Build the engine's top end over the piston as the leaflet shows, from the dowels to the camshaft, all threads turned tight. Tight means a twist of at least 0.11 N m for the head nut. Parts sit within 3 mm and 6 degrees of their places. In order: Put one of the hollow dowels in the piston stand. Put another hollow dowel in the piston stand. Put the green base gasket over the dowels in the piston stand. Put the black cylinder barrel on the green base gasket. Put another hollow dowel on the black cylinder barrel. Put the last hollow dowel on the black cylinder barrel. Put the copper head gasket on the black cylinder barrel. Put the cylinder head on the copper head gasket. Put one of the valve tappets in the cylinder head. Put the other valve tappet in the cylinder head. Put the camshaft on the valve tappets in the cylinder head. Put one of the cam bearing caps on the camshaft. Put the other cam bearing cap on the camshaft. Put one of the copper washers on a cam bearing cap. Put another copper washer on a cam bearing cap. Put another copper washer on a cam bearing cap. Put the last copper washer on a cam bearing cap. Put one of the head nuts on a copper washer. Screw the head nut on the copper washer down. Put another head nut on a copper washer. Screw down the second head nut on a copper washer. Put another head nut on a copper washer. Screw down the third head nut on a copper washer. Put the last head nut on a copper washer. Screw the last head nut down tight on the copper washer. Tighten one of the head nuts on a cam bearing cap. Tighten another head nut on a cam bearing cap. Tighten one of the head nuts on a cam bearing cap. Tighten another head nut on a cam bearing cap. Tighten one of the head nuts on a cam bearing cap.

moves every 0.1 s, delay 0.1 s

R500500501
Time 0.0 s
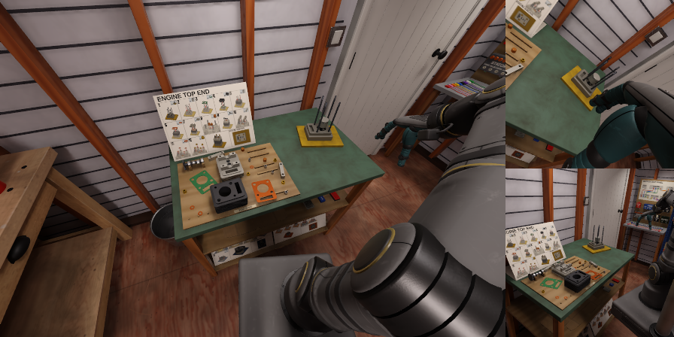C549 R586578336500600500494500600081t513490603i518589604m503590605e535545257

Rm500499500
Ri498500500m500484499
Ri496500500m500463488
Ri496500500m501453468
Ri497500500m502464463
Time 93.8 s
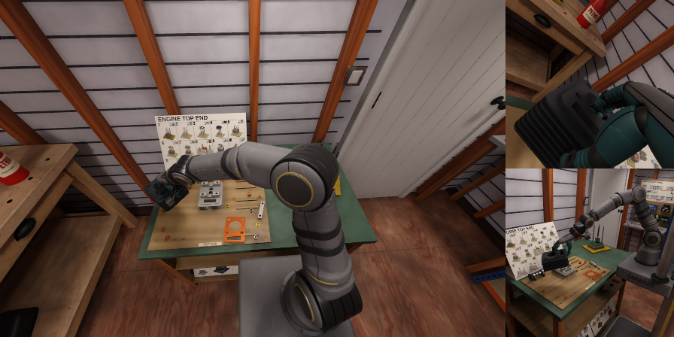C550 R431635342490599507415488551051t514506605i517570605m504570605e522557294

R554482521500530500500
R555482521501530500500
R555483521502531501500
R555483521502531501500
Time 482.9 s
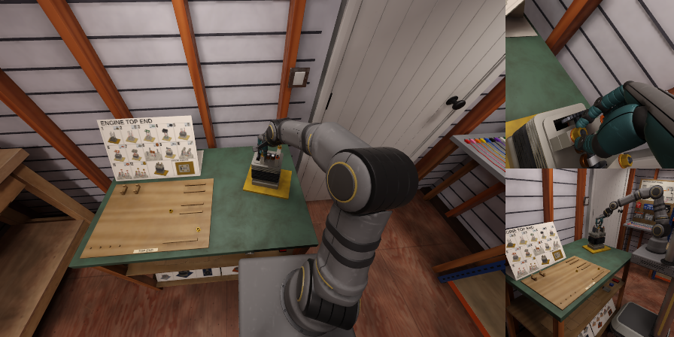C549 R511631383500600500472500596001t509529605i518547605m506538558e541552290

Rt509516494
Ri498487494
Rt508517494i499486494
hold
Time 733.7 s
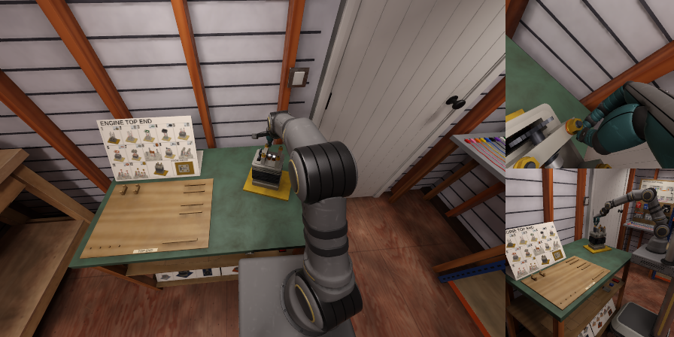C549 R518632396501600500503500600000t511536604i514546605m505537557e526557297

Rt504519491i504483491m501500500
R494500501t506528484i506474484m500500497
Ri506474485
Rt507523487m500500497
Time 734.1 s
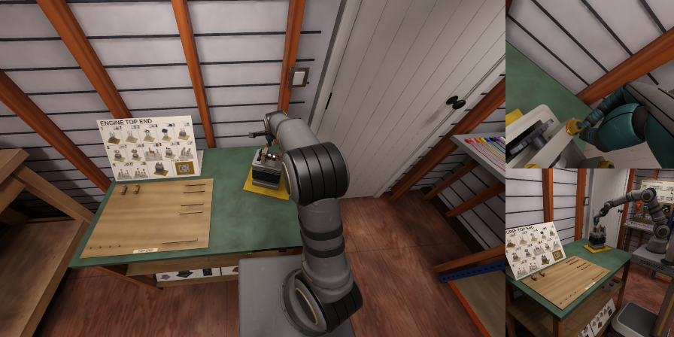C549 R518632396501600499510500599000t509541602i514545604m505537559e524557296

Rt504494503i499502501m500500503
Ri500499502
hold
Rt504500500i501495498
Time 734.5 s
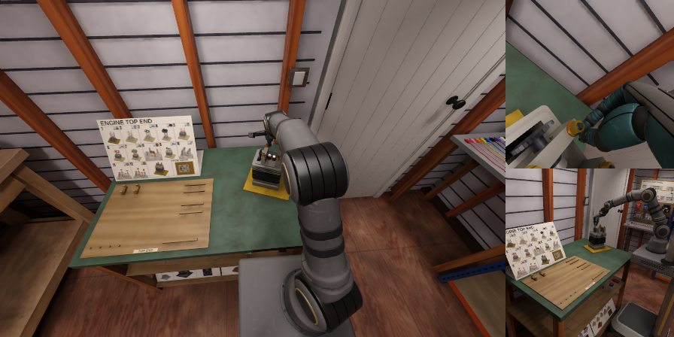C549 R518631396501600500510500599000t508538603i513549606m505537561e524557296

Rt506513495i503483492m500500499
R500500500500500500500t507523488i505474485m500500497
R499499500t508526485i506471482
Rt507522487i506472484m500500497
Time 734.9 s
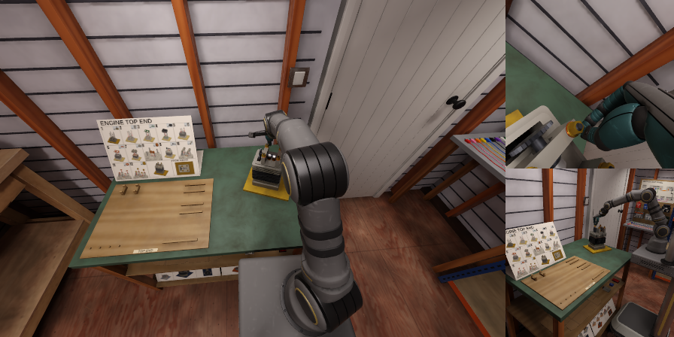C549 R518632396501600500510500599000t508543601i514545605m505537560e524558296

Ri505475485m500500497
Rt508517490
R499499499500500500500m500500498
Rm500500498
Ri505480488
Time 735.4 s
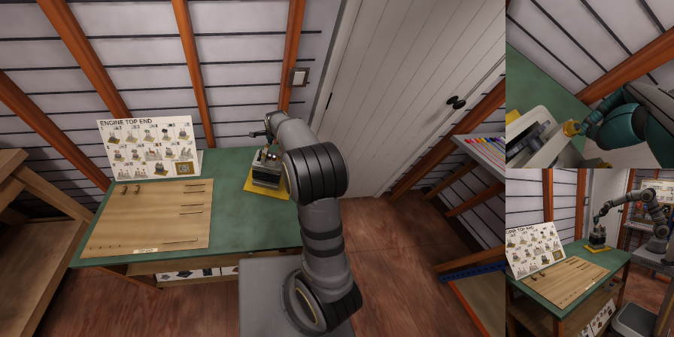C549 R519632396501600500511500599000t507546599i515540603m505538558e524558296

Rt507516490m500500498
Rm500500498
R500499500500500500500t507516489i506483490m500500498
Rt506515489m500500498
Rt506515490i506484490
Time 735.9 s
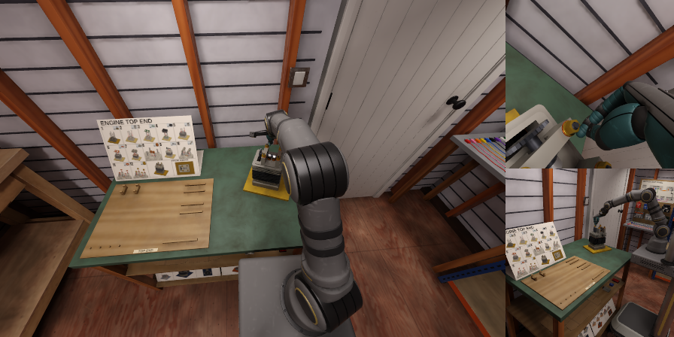C549 R519632396501600500511500599000t508547599i515537602m505540557e524558296

Rt506514491
R499500500t505511494i505492494
Ri505494495
Rt504510495i505495495
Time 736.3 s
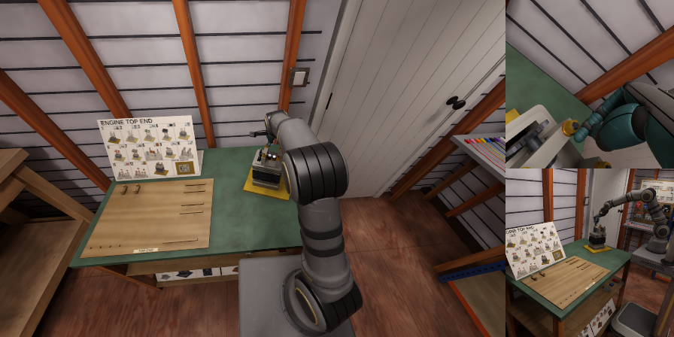C549 R519631396501600500511500599000t508550596i517528597m505540556e524558297

Rt502508495i504497497
Rt501495502i502509504m500497501
Rt498478506i500525509m500496504
Rt497471508i500532510m500498504
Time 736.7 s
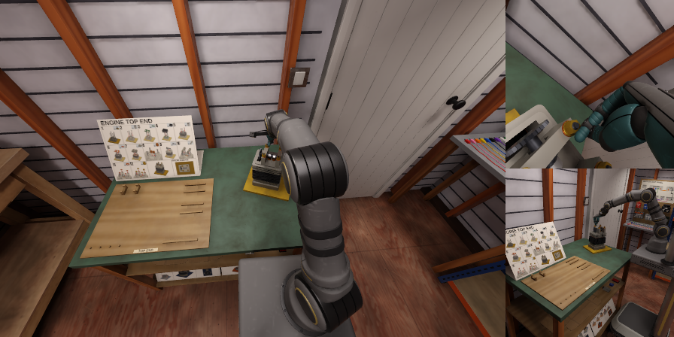C549 R519632396501600500511500599000t509549597i516529596m505539557e524558297

Rt497475506i501533510
Rt498483503i498533508m500499503
Rt503492501i499510501
Rt505496500i499499499
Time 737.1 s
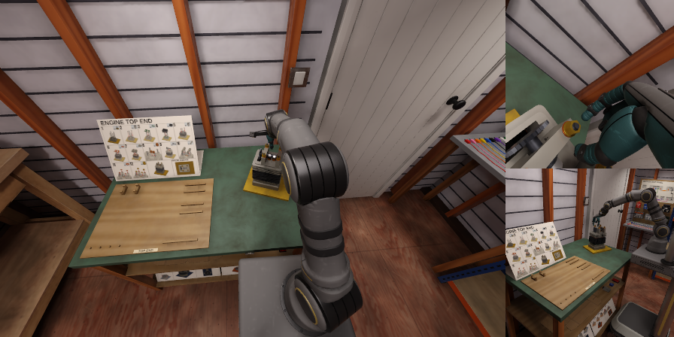C549 R519632396501600500511500599018t505521604i516565606m505537561e525558297

Rt505499500i499494499
Rt503500500
Ri499497500
Ri498498500
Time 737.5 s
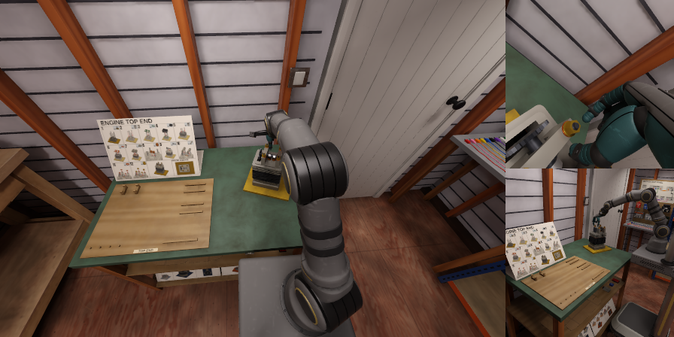C549 R519631396501600500511500599017t511519604i515560605m505536562e524558297

Rt501501500
hold
hold
Rt501500500i499500500
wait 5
R498488499500499500500
R495478496500498501500
R489474484500493501500
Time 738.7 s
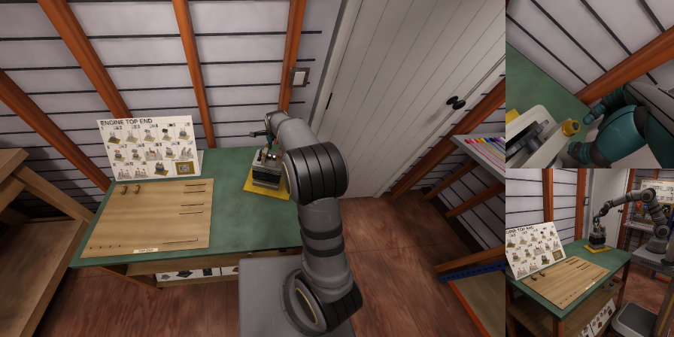C549 R519631396501600500511500599016t512520604i513559605m505536562e525557296

R484480471500487501500
R481492462500482501500
R482503461500482501500
R488512473499487501500
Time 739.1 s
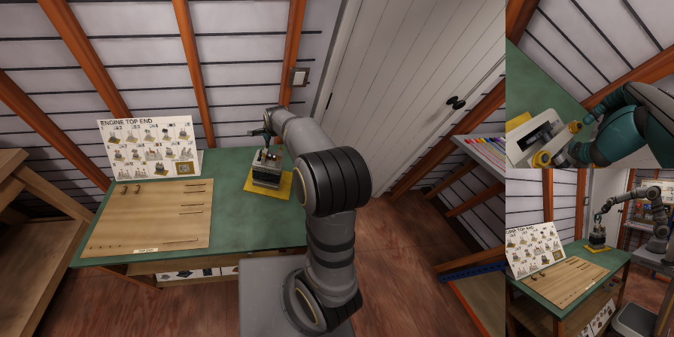C549 R514624388500600500498500600016t512520604i513559605m505536562e528553288

R494517486
R498518497
R500516500500500500500
R500510501
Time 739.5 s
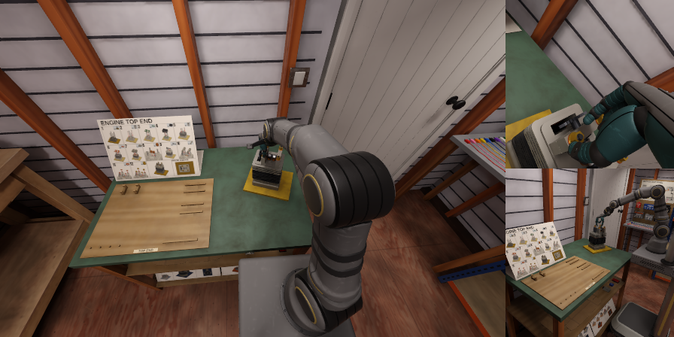C549 R511629381500600499486500599016t512520604i513559605m505536562e530551285

R501505500
hold
hold
hold
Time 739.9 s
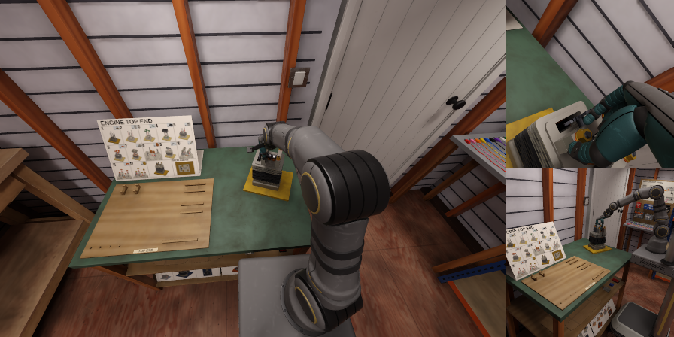C549 R511631381500600500486500599016t512520604i513559605m505536562e530551286

R503500501
R506500502t501502500i500497500
Rt501504500i500495500
Ri500494500
Rt500504500i500494500
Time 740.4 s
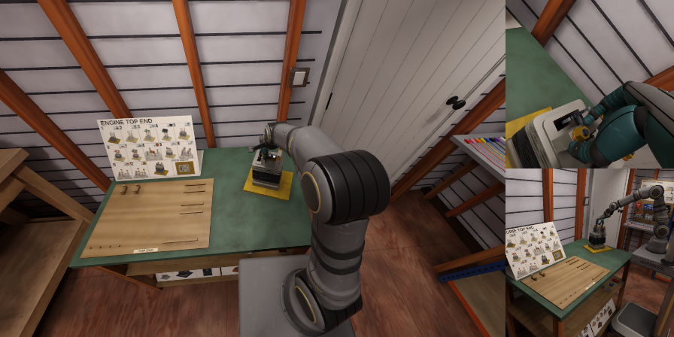C549 R512631382500600500486500599013t513521604i513557606m505536562e530551286

Rt500503500i500494500
Rt500503500i501494500
Rt500503500i501494500
Rt500504500i500499499
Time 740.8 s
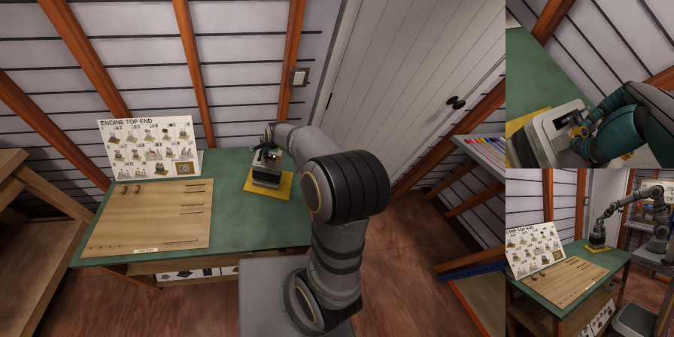C549 R512631382500600500486500599006t513525604i513551606m505536562e530551286

Rt500502500
R501500500t501510497i502486495m500500499
Rt502520492i505475490m500500497
Rt503528486i506469483
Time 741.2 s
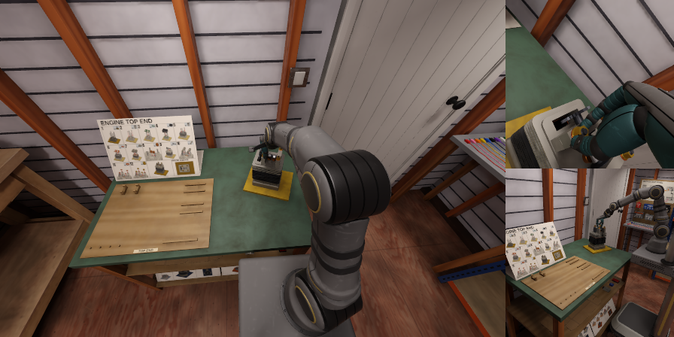C549 R512631382500600500486500599003t513527604i513549605m505536562e530551286

R501500500499502500500m500500497
R501500500499507500500i506470483m500500497
R501500500500514500500
R500500500500518500500t503528487i506470483m500500497
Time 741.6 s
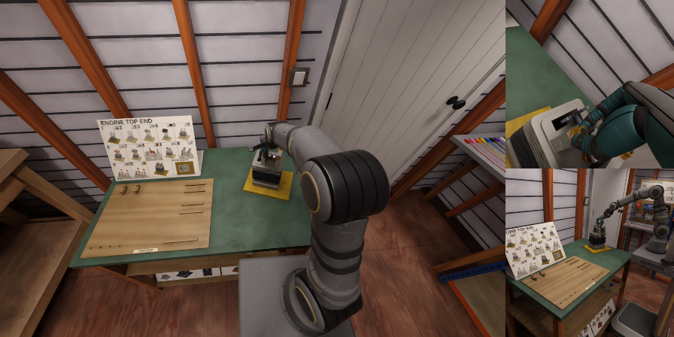C549 R512631382500600499489501599001t513528604i514547606m505537558e530552286

R501500499500520500500
R501500499500520500500
R501500499500520500500m500500498
R502500499500520499500
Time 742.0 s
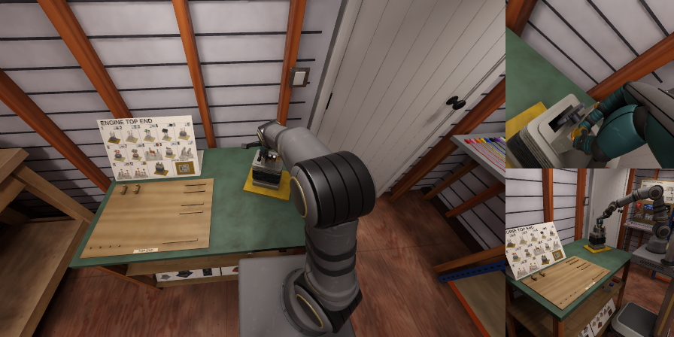C549 R512631382499600500512500599001t510528604i514547606m505537556e525552285

R502500499500520499500t508528487m500500498
R502500499500521499500
R502499499499521500500
R502500498499521500500t511528486m500501499
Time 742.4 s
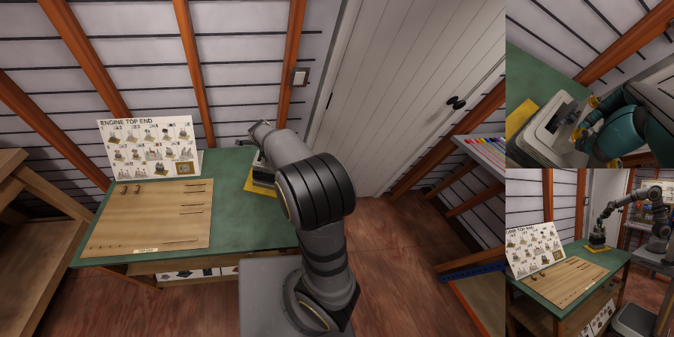C549 R513628380500600500534500594000t507529603i514546605m505537554e522550283

R502500498499519500500
R502499498500514500500t514528487
hold
hold
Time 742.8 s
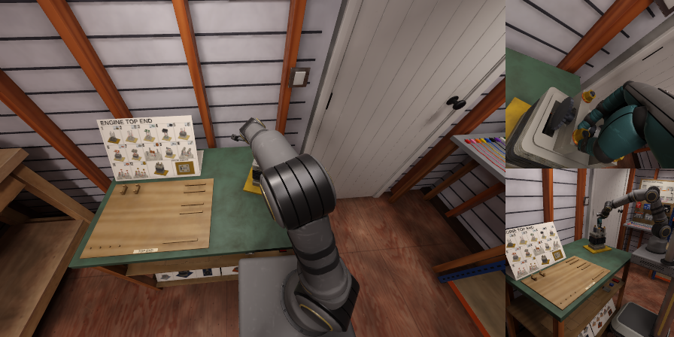C549 R513628380500600500554500584000t505529603i515545605m505538553e518552284

Rt516528486i505473484
hold
Rt517529486
hold
Rt518529486
hold
Rt519529485i505474485
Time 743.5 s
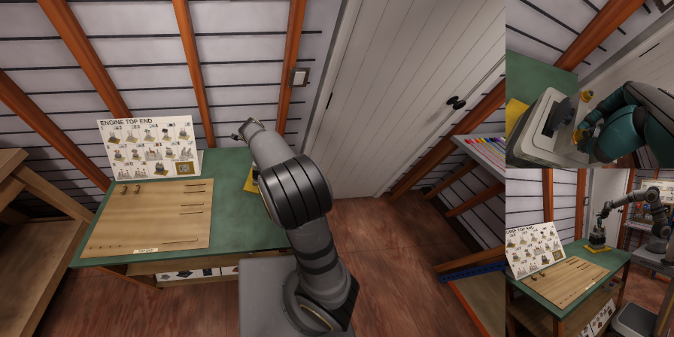C549 R513628380500600501556500583000t505529603i515545605m505538553e517553284

hold
hold
R501499500500500500500
hold
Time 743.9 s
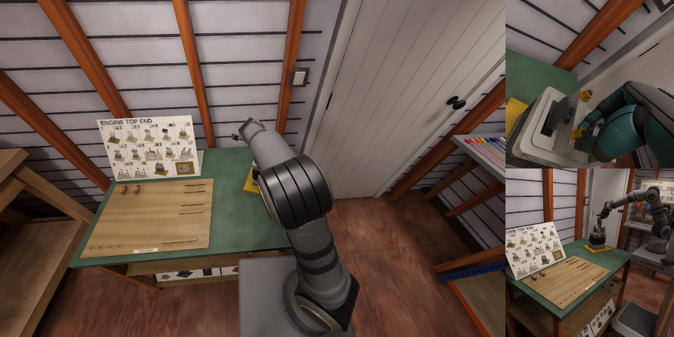C549 R512631382500600501557500582001t509528604i514546605m505538553e515556287

hold
hold
Rt510519493i503483493
Rt501504499i500497499
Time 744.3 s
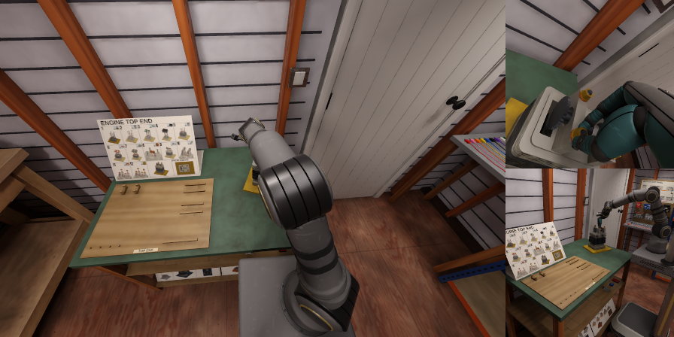C549 R512631382500600501556499583002t512527604i514546605m505538553e515556287

Rt499499500i501500500
R500500500t499499500i500501500
Rt500499500i500501500
Rt501498499i500502499
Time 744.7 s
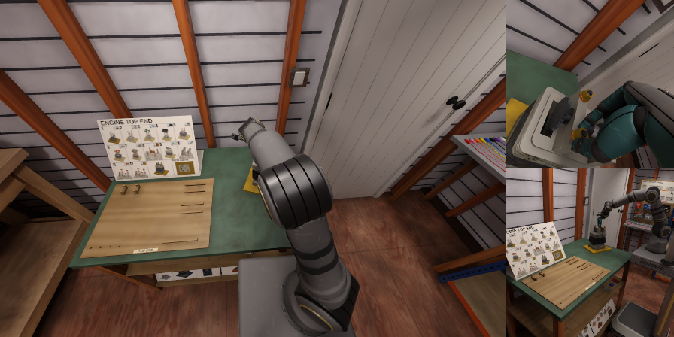C549 R512631382500600501557499582006t510525604i514549606m505538553e515556287

Rt501493500i499508499m500499502
Rt501493500i499512499m500498504
Rt501496501i499509500m500499507
Rt501500500i500504500
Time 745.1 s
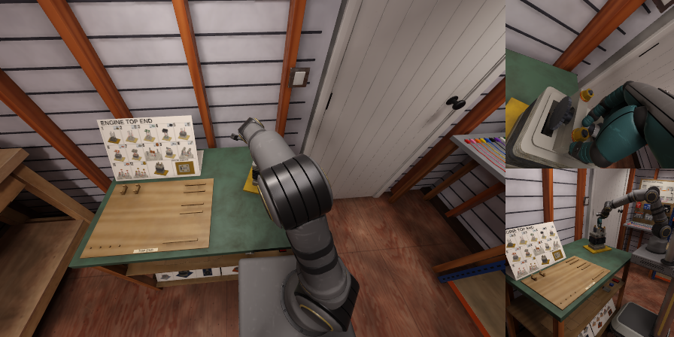C549 R512631382500600501557500582015t511519604i513558605m505536556e515556287

Rt501501500m500500503
Ri500499500m500500502
Rm500500502
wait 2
R501489499499500500500m500501501
R502479499498498501500
